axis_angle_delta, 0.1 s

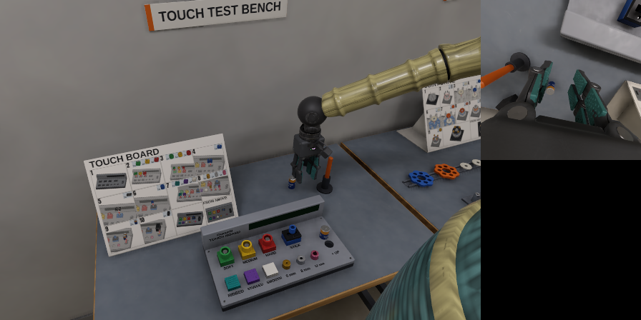R 740 -143 142, -1 -1 -100, -4 100 -1, 41. Base. Camera 52 279 799, 76 -22 -61, -29 -96 -1

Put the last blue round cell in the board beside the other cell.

position: 4.8 -0.2 -1.4; rotation: 0.35 -0.94 0.00 0.5
base: 0.0 0.0 0.0
